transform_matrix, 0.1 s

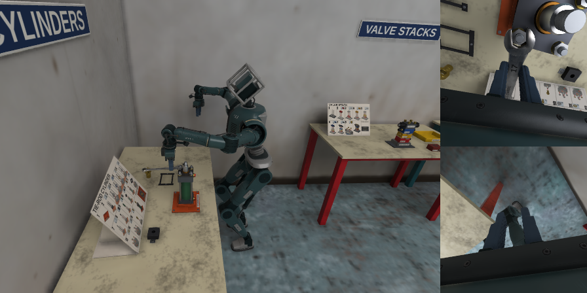R 333 -378 215, 1 -1 -100, -51 -86 0, 25. L 527 398 225, -1 -1 -100, 2 100 -1, 19. Base. Camera 460 1514 967, -15 -86 -48, -99 14 5
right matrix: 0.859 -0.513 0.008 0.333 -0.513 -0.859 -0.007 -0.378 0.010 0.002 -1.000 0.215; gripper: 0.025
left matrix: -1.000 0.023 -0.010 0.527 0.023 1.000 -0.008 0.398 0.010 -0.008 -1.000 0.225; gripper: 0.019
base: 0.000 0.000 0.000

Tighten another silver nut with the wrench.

right matrix: 0.859 -0.513 0.008 0.333 -0.513 -0.859 -0.007 -0.378 0.010 0.002 -1.000 0.214
left matrix: -0.982 0.188 -0.011 0.526 0.188 0.982 -0.006 0.390 0.010 -0.008 -1.000 0.225; gripper: 0.000
